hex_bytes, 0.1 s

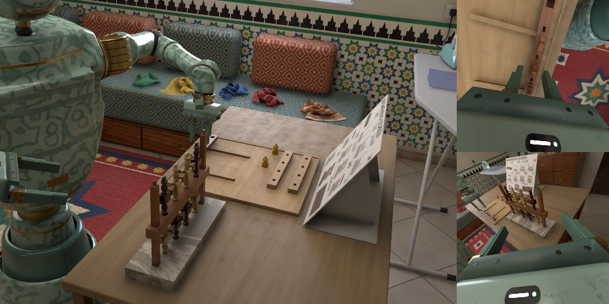R -304 488 777, 86 33 38, 40 0 -91, 110. L -56 668 1363, -6 98 -16, -94 0 33, 40. Base. Camera 752, 3 46 89, 100 -6 0

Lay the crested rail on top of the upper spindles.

8008008008008008000007F980A805800800800A38800800800
